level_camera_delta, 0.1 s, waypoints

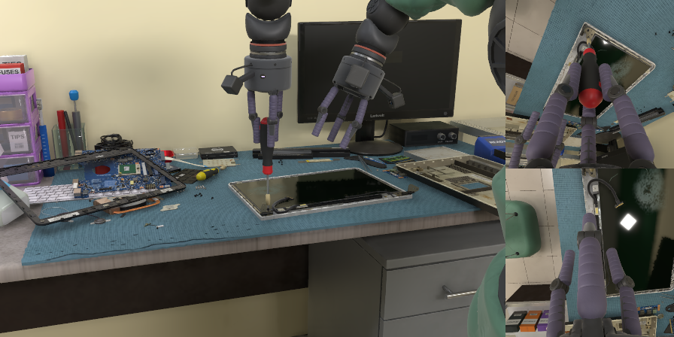R 145 214 952, -41 91 -10, -66 -23 71, 51. L 23 207 921, -1 100 8, -97 -3 24, 25. Camera 364, 0 28 96, 100 2 0

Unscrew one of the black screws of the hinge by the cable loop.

R499500500499501500500 L500507496502376491475
